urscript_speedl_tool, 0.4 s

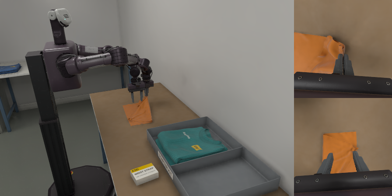R -100 667 1490, 0 100 0, -96 0 -28, 49. L -43 764 1804, -6 100 -1, 95 6 32, 2. Base. Camera 1645, -2 40 92, 100 5 0

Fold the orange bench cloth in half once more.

speedl(in_tool([-0.014, 0.032, 0.046, 0.00, 0.00, 0.39]), a=5) # right
rq_move(149) # right
speedl(in_tool([0.000, 0.022, 0.042, -0.28, -0.01, 0.00]), a=5) # left
rq_move(252) # left
set_base([0.000, 0.000, 0.000])
